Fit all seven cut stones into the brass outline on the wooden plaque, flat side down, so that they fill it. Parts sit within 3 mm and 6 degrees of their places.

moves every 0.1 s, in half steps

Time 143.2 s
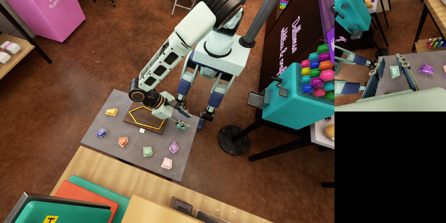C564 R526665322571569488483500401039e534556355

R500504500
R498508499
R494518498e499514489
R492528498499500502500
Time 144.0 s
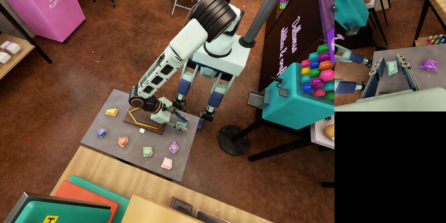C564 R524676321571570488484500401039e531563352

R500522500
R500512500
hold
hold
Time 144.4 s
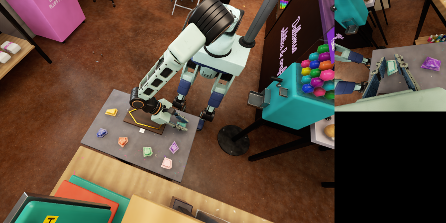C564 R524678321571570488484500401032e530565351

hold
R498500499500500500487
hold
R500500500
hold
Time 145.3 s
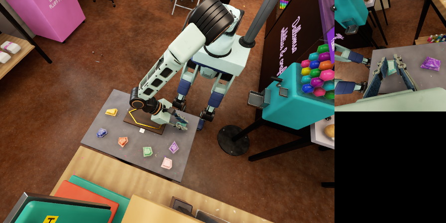C564 R524678321571570488484500401024e530565351

R500490500
R500478500
R498458501499498502500
R493442502500492500500
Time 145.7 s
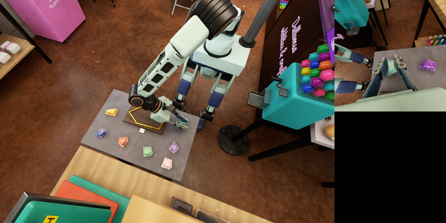C564 R523672321570570489485499401024e531561352

R480450505501478498500
R467470507501464498500
R454488510501450498500e481550478
R442496513500440500500
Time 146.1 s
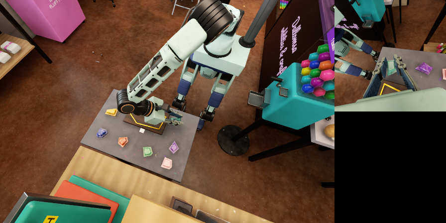C564 R515665323571570511515500401024e529565351

R440500514500436500500
R439502516500436500500
R439502516500436500500
R442502514500436500500
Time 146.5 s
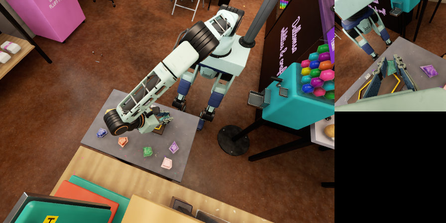C564 R501665326557570543560500420024e524579347

R442502514500434500500
R441502516500434500500
R441502516500434500500
R441500516500434500500
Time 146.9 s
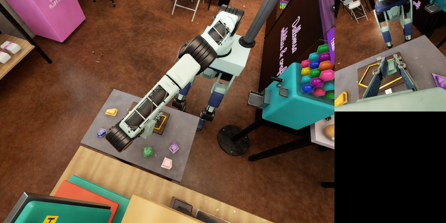C564 R489666330531570565590499457024e525588343

R441500516500434500500
R441500516499434502500e549474481
R443500517499434502500
R443500519499432502500
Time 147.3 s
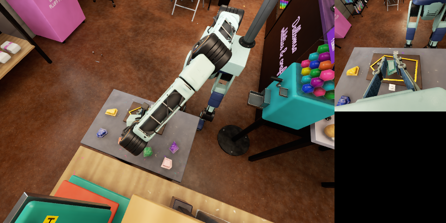C564 R476666333497570572600500505024e534583340

R441500518499432502500
R441500518499434502500
R449506517500442500500
R459514513500452500500
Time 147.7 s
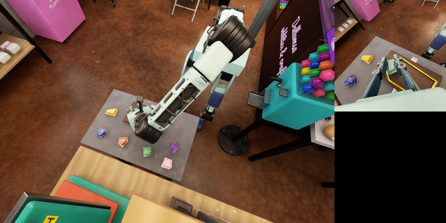C564 R464667337465570563588500548024e543572341

R474522509500468500500
R488524505498482499500
R496518501
R500508500
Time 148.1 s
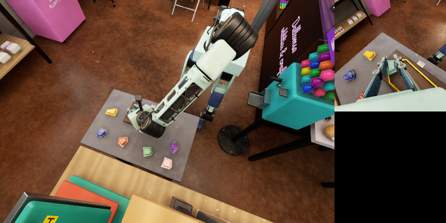C564 R461671338458570558581500558024e545570341

hold
hold
hold
R502508501500498500500
R504514499502494501500
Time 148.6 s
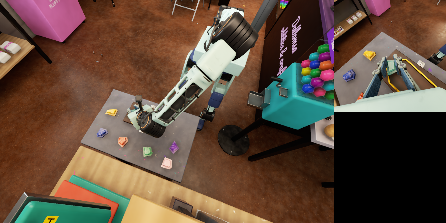C564 R461671338458570558581500559024e546570341

R504516499
R502512501
R496510501
R494506500
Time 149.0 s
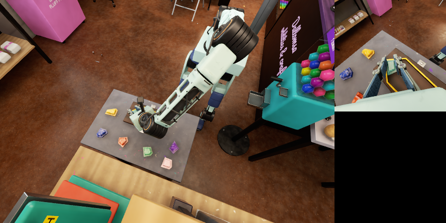C564 R461674338456569557580500560024e546571340

R496506501
R500506500
hold
hold
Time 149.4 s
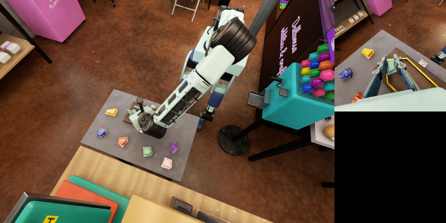C564 R461675338456569557580500560024e545572340

R500500500500500500510
R500500500500500500506
hold
hold
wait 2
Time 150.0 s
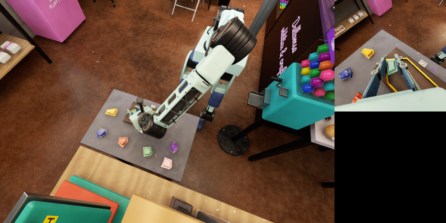C564 R461675338456569557580500560030e545572340

R500492500
R498484499
R497470497500498500500
R490460493500494500518
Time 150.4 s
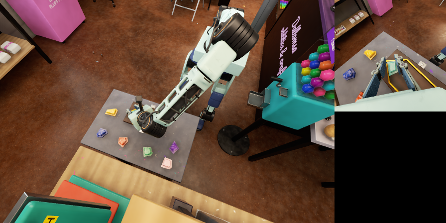C564 R460671337456569557579500561030e546570341

R469470479498486499500
R444486463498476499500
R421498448500466500500
R404500435500456500500
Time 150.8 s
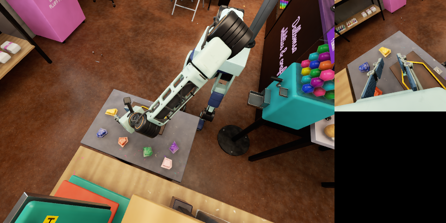C564 R447667328446570546565500576048e542569343

R399500431499454498500
R399502431497454497500
R408508438496458499500
R425516449498464499500
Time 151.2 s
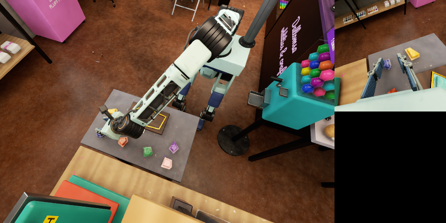C564 R426669314436572527538500592048e531575345

R449520467498474501500
R474522482498486501500
R492516491
R499510498
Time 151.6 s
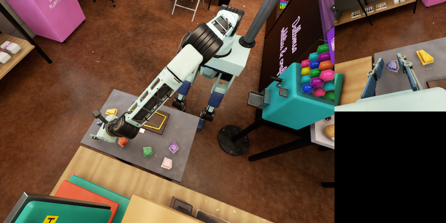C564 R421672311433571521530500595048e527579345

R500504500
hold
hold
hold
R498506501
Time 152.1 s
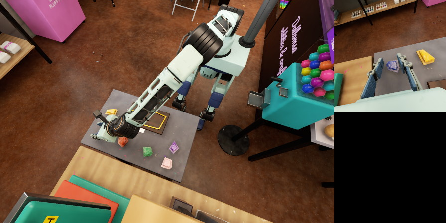C564 R421673311433571520530501595048e527579345

R498514501
R498520501
R500522500500500500493
R500518500
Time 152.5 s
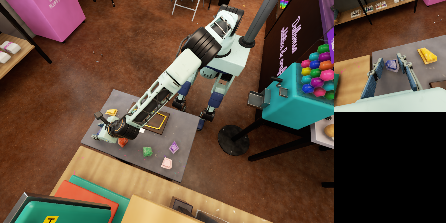C564 R421677311433571521530500595044e526582345

R500512500
hold
hold
R500500500500500500487
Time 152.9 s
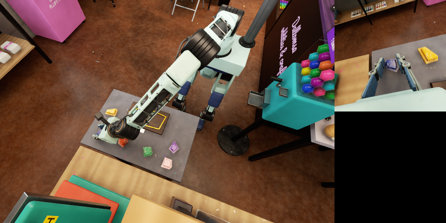C564 R421678311433571521530501595040e526583344

hold
hold
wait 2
R501500498500500500494
hold
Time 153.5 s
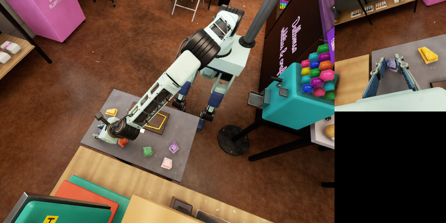C564 R421678311433571521530501595033e526583344

R500500500
hold
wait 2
R500490500
R500478500
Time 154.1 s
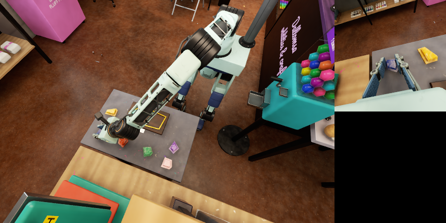C564 R421677311433571520530501595033e526583344

R502456501500498500500e511470505
R504440501500492500500e519452507
R513448504500478500500e527432514
R523468509500464500500
